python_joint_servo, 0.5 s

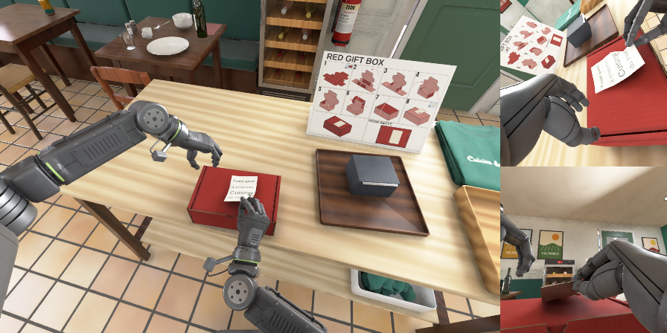R joints -2 7 -56 95 75 66 -44, 438 16 901, 94 23 -26, 35 -54 77, 0, tips 13 35 104, 18 43 106, 4 42 103, -10 41 102, -24 40 92. L joints 63 42 -70 88 92 -60 -38, 544 123 924, 0 0 -100, -27 96 0, 34, tips 13 -16 104, 17 -63 105, 3 -63 105, -11 -64 102, -23 -66 92. Torso joints 752. Base. Head 0 50. Camera 130 1 1417, 64 0 -77, 0 -100 0
right.servo_j([-0.040, 0.115, -0.969, 1.662, 1.310, 1.145, -0.769])
right.gripper.move(0.000)
right.move_thumb(0.013, 0.035, 0.104)
right.move_index(0.018, 0.043, 0.106)
right.move_middle(0.004, 0.042, 0.103)
right.move_ring(-0.010, 0.041, 0.102)
right.move_little(-0.024, 0.040, 0.092)
left.servo_j([1.101, 0.732, -1.223, 1.537, 1.597, -1.041, -0.660])
left.gripper.move(0.034)
left.move_thumb(0.013, -0.016, 0.104)
left.move_index(0.017, -0.063, 0.105)
left.move_middle(0.003, -0.063, 0.105)
left.move_ring(-0.011, -0.064, 0.102)
left.move_little(-0.023, -0.066, 0.092)
torso.move(0.752)
base.move(0.000, 0.000, 0.000)
head.move(-0.001, 0.878)

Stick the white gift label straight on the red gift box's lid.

right.servo_j([-0.044, 0.113, -0.978, 1.619, 1.288, 1.165, -0.726])
right.move_thumb(0.015, 0.041, 0.102)
right.move_index(0.017, 0.037, 0.104)
right.move_middle(0.004, 0.040, 0.103)
right.move_little(-0.023, 0.040, 0.092)
left.servo_j([1.101, 0.730, -1.223, 1.535, 1.598, -1.041, -0.661])
left.move_index(0.018, -0.063, 0.105)
left.move_middle(0.004, -0.063, 0.106)
left.move_ring(-0.011, -0.063, 0.102)
